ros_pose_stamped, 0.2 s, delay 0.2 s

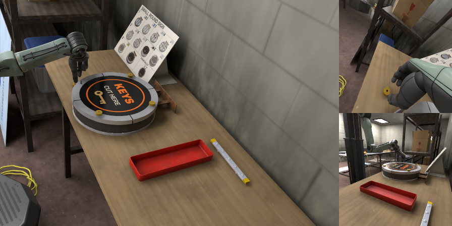R 543 30 59, 1 0 -100, 54 84 0, 34, tips 19 30 148, 30 82 150, 8 82 149, -13 49 80. Base. Camera -54 -1223 908, 57 57 -59, 78 -61 16
pose: {position: {x: 0.5429, y: 0.0295, z: 0.0593}, orientation: {x: 0.279, y: 0.960, z: 0.000, w: 0.004}}
gripper: {position: 0.0337}
thumb: {thumb_x: 0.0190, thumb_y: 0.0296, thumb_z: 0.1485}
index: {index_x: 0.0304, index_y: 0.0824, index_z: 0.1502}
middle: {middle_x: 0.0077, middle_y: 0.0824, middle_z: 0.1495}
ring: {ring_x: -0.0133, ring_y: 0.0487, ring_z: 0.0796}
base: {forward: 0.0000, left: 0.0000, turn_left: 0.000}

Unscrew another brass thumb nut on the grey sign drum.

pose: {position: {x: 0.5798, y: 0.0058, z: 0.1048}, orientation: {x: 0.484, y: 0.875, z: 0.000, w: 0.002}}
gripper: {position: 0.0340}
thumb: {thumb_x: 0.0192, thumb_y: 0.0294, thumb_z: 0.1485}
index: {index_x: 0.0304, index_y: 0.0831, index_z: 0.1502}
middle: {middle_x: 0.0077, middle_y: 0.0829, middle_z: 0.1495}
ring: {ring_x: -0.0133, ring_y: 0.0487, ring_z: 0.0794}
